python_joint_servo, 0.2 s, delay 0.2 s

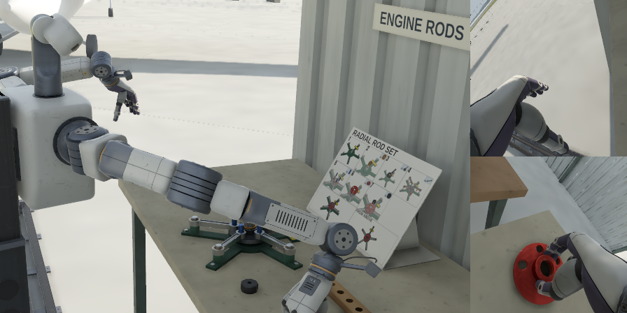R joints 98 77 -127 51 -94 97 -40, 317 -758 21, 0 0 -100, -97 -24 0, 44, tips 15 18 124, 24 76 125, 6 76 125, -10 40 63, -21 39 57. L joints 99 90 -85 120 -113 80 -124, 470 451 202, 0 0 -100, -91 -42 0, 96, tips 15 12 123, 21 -106 124, 4 -106 125, -13 -107 122, -28 -104 102. Torso joints 683. Base. Camera -450 -1586 796, 54 78 -32, 83 -56 3
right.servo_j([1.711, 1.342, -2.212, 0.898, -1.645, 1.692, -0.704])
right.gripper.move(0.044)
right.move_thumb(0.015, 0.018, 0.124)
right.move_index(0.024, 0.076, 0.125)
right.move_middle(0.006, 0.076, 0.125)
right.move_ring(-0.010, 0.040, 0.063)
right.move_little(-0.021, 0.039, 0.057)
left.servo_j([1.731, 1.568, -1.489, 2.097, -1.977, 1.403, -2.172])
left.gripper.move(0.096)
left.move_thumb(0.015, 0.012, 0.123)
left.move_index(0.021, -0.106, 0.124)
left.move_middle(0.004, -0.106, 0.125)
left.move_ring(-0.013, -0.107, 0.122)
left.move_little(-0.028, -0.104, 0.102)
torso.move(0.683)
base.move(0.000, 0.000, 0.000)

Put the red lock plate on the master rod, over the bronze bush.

right.servo_j([1.734, 1.351, -2.208, 0.909, -1.663, 1.713, -0.704])
right.gripper.move(0.029)
right.move_thumb(0.017, 0.046, 0.117)
right.move_index(0.022, 0.060, 0.122)
right.move_middle(0.006, 0.062, 0.121)
right.move_ring(-0.010, 0.041, 0.058)
right.move_little(-0.021, 0.039, 0.053)
